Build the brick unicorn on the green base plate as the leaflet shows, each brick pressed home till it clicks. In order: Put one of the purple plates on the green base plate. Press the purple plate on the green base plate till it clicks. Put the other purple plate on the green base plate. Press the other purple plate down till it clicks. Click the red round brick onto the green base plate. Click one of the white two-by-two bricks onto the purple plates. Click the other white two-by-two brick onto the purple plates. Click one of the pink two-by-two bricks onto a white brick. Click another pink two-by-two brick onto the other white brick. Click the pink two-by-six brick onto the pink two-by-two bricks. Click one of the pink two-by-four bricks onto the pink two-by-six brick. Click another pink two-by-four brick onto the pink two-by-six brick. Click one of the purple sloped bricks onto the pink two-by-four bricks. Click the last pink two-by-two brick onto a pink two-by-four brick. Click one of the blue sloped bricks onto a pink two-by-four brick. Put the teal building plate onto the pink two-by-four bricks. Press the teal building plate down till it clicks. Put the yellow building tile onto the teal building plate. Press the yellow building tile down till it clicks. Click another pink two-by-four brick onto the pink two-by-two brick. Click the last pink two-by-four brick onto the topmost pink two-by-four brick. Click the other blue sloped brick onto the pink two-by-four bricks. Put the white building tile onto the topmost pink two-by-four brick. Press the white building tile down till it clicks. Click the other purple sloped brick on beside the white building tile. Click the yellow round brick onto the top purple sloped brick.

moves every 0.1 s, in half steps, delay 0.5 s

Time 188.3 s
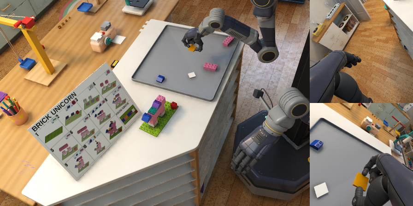C551 R509757530498600498419499559016t517525607i517567608m507545563r490542556l478542551e595754516 L548729369500600500586500551096t515512623i521394624m504394625r487393622l472396602e629728372

R438498420497496503500e408474506
R439500419
R441498417
R442498416496498501500
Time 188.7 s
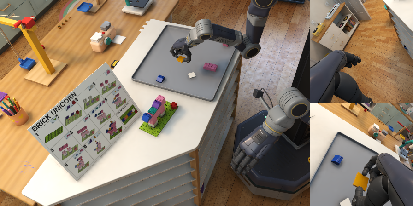C551 R494756512497600497419499558016t517525607i517567608m507545563r490542556l478542551e576754525 L548729369500600500586500551096t515512623i521394624m504394625r487393622l472396602e629728372

R446498414
R448498413497498503500
R452498412
R459500407497496503500e451454447
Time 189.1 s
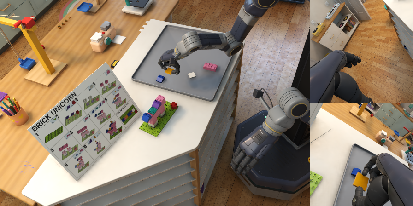C551 R481756494497600496418499557016t517525607i517567608m507545563r490542556l478542551e555749526 L548729369500600500586500551096t515512623i521394624m504394625r487393622l472396602e629728372

R472500406e460456444
R485500407
R490506418499498501500
R495514436
